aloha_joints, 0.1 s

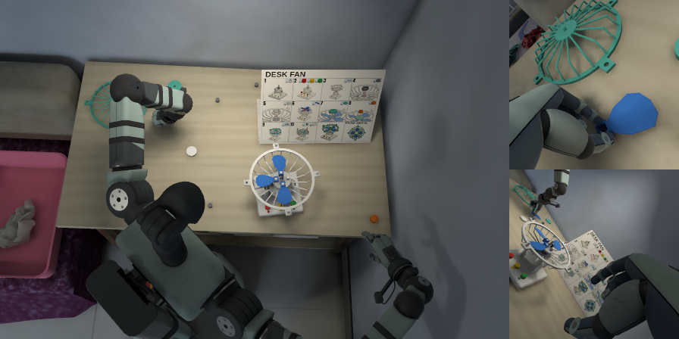R joints 151 74 40 89 47 -60 -115, 461 -332 310, 13 36 -92, 33 86 39, 35, tips 12 7 104, 13 72 105, 6 37 62, -9 34 55. L joints 124 48 12 104 60 2 88, 385 480 20, 30 -4 -95, 61 -76 22, 5, tips 13 -27 104, 13 -51 106, 6 -37 60, -8 -34 54. Torso joints 700. Base. Camera -7 -260 1580, 29 23 -93, 71 -70 5
[2.166, 0.832, 0.215, 1.817, 1.040, 0.034, 1.535, 0.06, 0.013, -0.027, 0.104, 0.013, -0.051, 0.106, 0.006, -0.037, 0.060, -0.008, -0.034, 0.054, 2.644, 1.285, 0.701, 1.561, 0.822, -1.041, -2.008, 0.43, 0.012, 0.007, 0.104, 0.013, 0.072, 0.105, 0.006, 0.037, 0.062, -0.009, 0.034, 0.055, 0.700, 0.000, 0.000, 0.000]

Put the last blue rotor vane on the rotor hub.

[2.166, 0.832, 0.215, 1.817, 1.040, 0.034, 1.535, 0.00, 0.014, -0.039, 0.101, 0.014, -0.040, 0.102, 0.006, -0.037, 0.057, -0.008, -0.034, 0.052, 2.644, 1.285, 0.701, 1.562, 0.823, -1.041, -2.008, 0.43, 0.013, 0.007, 0.104, 0.013, 0.072, 0.105, 0.006, 0.037, 0.062, -0.009, 0.034, 0.055, 0.700, 0.000, 0.000, 0.000]
